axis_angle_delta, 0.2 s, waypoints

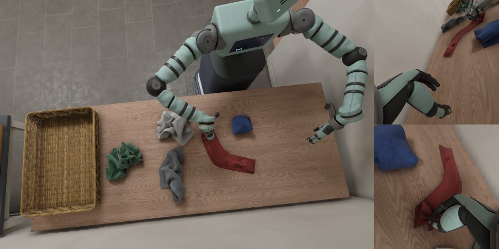R 459 -282 40, -39 -9 -91, 89 21 -40, 0, tips 13 35 103, 17 46 105, 3 47 104. L 608 226 150, 0 0 -100, -64 77 0, 46, tips 13 -10 105, 18 -69 106, 3 -69 106. Base. Camera 620 -420 1186, -19 3 -98, 22 98 -1

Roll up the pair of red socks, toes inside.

right position: 0.8 0.3 0.2; rotation: -0.21 0.98 -0.07 7.2; thumb: 0.1 1.2 -0.5; index: -0.1 -1.0 -0.4; middle: 0.0 -0.3 -0.1
left rotation: -0.96 0.20 -0.21 0.1; gripper: 4.6; thumb: 0.0 0.0 0.0; index: 0.0 0.0 0.0; middle: 0.0 0.0 0.0
